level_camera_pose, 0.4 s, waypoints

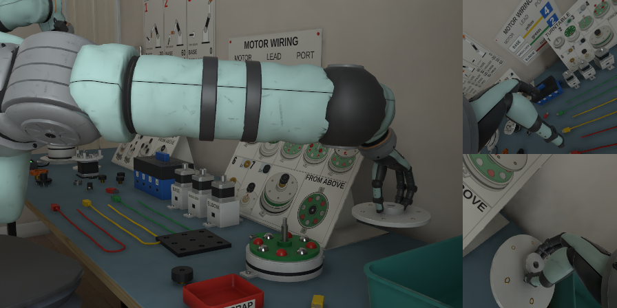R 288 231 877, 1 100 0, 88 -1 47, 36, tips 13 13 105, 20 61 105, 5 61 105. L -337 31 1175, 0 100 -1, -64 -1 -77, 81, tips 13 10 103, 18 -89 104, 3 -90 105. Base. Camera 339, 0 16 99, 100 0 0
R572558469501600500588499547036t500500500i500500500m500500500 L416508544500600499436499423081t500500500i500500500m500500500 B500500500

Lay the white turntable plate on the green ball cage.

R549552468500600500585500552021t503531491i498485496m499484494
